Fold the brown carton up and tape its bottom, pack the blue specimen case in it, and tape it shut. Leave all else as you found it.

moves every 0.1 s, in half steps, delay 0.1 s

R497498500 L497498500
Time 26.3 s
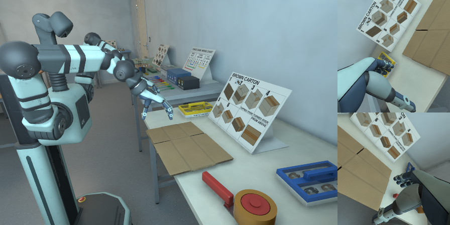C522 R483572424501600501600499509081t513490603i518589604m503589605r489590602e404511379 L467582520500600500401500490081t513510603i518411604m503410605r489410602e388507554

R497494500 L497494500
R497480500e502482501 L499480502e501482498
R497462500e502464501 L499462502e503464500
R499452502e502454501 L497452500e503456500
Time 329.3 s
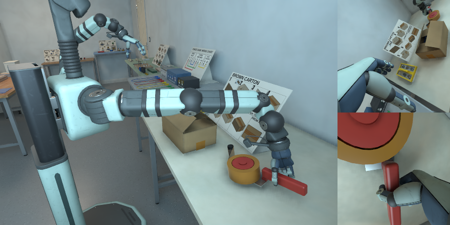C522 R581615372494563422553568550000t537531593i517534551m505534554r492532549e510553407 L448529551512599498403512520081t513510603i518410604m503410605r489410602e355508552

Rt491502507i500498530m500497514r500497508
Rt487483511i501515549m499516541r499503532
R494498500500500500500t482469508i502544546m499541548r498530551
Rt481469502i502550528m499552536r498553544
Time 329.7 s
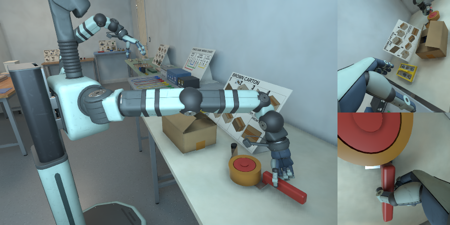C522 R580614372494563422553568550000t536523602i517532578m505532570r491528560e510552406 L448529551512599498403512520081t513510603i518410604m503410605r489410602e355508552

R494506500t486477498i502545511m499543513r499555522
R498518499t490488497i501547503m500522501
Rt494494498i500548499m500510499r500515498
Ri501553496r500506498
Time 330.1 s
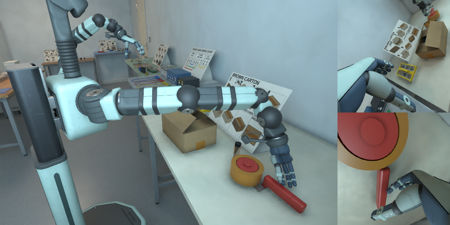C522 R579611373494562422554567550060t516493604i517545604m503585606r490584604e510551406 L446529552513599497403513520081t513510603i518410604m503410605r489410602e355508552

Ri501559494r500503499
Ri502562491
Ri503565489
Ri503567487m500501500
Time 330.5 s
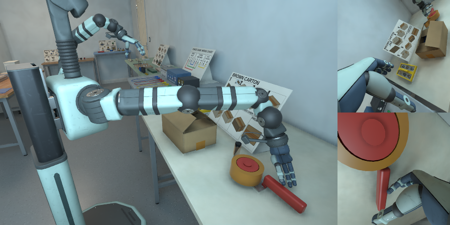C522 R579611373494562422554568550065t513490603i516545604m503589606r490590602e510551406 L447529552513599497403513520081t513510603i518410604m503410605r489410602e356508552

Ri504567487
hold
Ri505567487
hold
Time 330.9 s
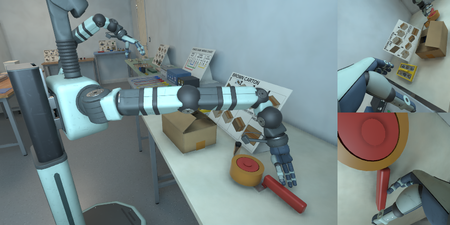C522 R579611373494562422554567550065t513490603i516545604m503590606r490590602e510551406 L447529552513599497403513520081t513510603i518410604m503410605r489410602e356508552

Ri506567487
hold
hold
Ri506567487
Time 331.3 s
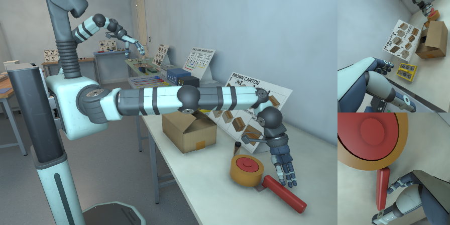C522 R580611373494562422554568550065t513490603i517544603m503590606r490590602e510551406 L447529552513599498403513520081t513510603i518410604m503410605r489410602e356508552

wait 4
Ri505567487
hold
R503514500
R504500498
R506480500i505566486
R504464501i505561482
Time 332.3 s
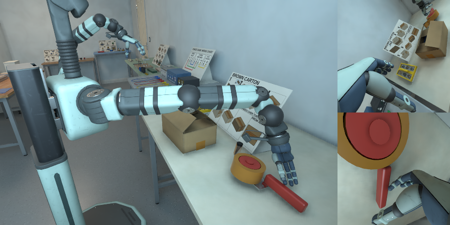C522 R580608372494562422554568550073t513490603i516560606m503590606r490590602e510551407 L447529552512599498403513520081t513510603i518410604m503410605r489410602e356508552

R501442496i502523491
R494418495t500507502i498482510m500499500r500498500
R487420497505504497500t500510502i497467515m500495500r500495500
R487436499511506496500t500513501i498468510m500492500r500492500
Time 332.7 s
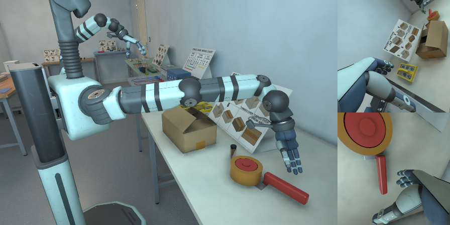C522 R581596372494563423553568551081t513492604i519599599m503589606r490589602e510545409 L448529552512599498403512520081t513510603i518410604m503410605r489410602e355508552

R492462501518510495500t500512500i499479503m500489500r500490500e497486495
R494484500522514493500t500510500i499488501m500489500r500489500
R494494500526516491500i500496500m500489500r500489500
R492494501529516491500t500501500i500497500m500495500r500495500e494488473
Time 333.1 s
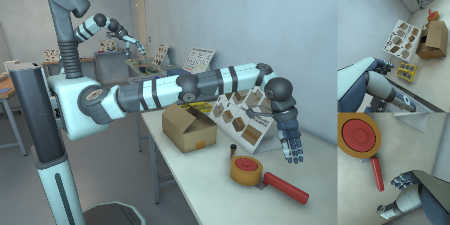C522 R580589373491574433561557555055t513507605i518571606m503577606r490577602e509541407 L448529552512599498403512520081t513510603i518410604m503410605r489410602e355508552

R490494499529516491500m500495500r500495500e492482464
R490496499529516491500t500501500e487480457
R490498502529516491500t500504500i500497500e484482449
R492496501529516491500t500499500i499500500e480484437
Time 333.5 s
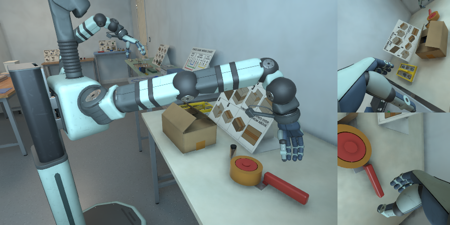C522 R578589374489587452571540557050t513508605i518569606m503571606r490571602e507537400 L448529551512599498403512520081t513510603i518410604m503410605r489410602e355508552

R492494501528516490500t500501500i500499500m500499500
R490496499528516490500i500501500
R490496499531516490500
R489496501529514491500i500501500
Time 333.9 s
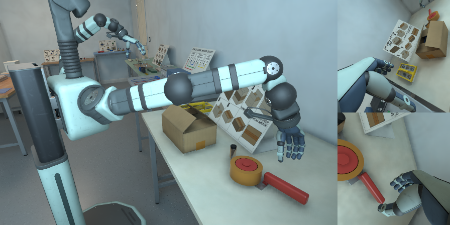C522 R577589374492596473581522555048t513509605i518569606m503570606r490570602e502535385 L448529551512599498403512520081t513510603i518410604m503410605r489410602e355508552

R490496502529514491500
R492496501529516491500
R492498501524514491500
R493498502517508493500
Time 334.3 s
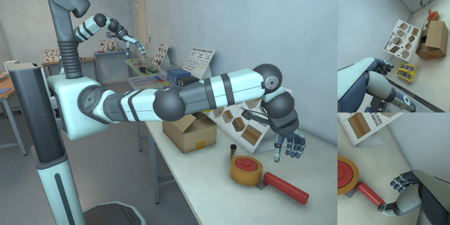C522 R576589375497600495588505548048t513509605i518569606m503570606r490570602e495540371 L448529551512599498403512520081t513510603i518410604m503410605r489410602e355508552

R494498500510504498500
R497496500503502500500
hold
hold
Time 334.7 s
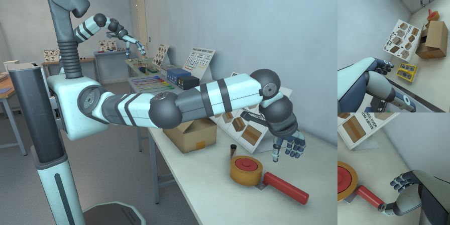C522 R576589376498600501589501545048t513509605i518569606m503570606r490570602e493543367 L448529552512599498403512520081t513510603i518410604m503410605r489410602e355508552

R496520510501494498500
R497544521500488497500
R498568530498486499500
R498578533498484499500
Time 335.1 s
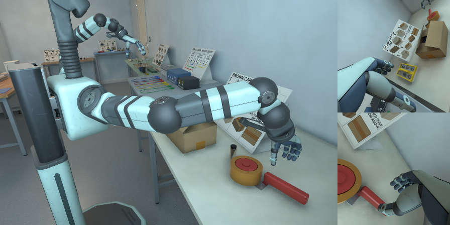C522 R576595379500600500586500550048t513509605i518569606m503570606r490570602e492546366 L448529551512599498403512520081t513510603i518410604m503410605r489410602e355508552

R497574521500488497500
R498562511501494498500
R497554503
R497550503
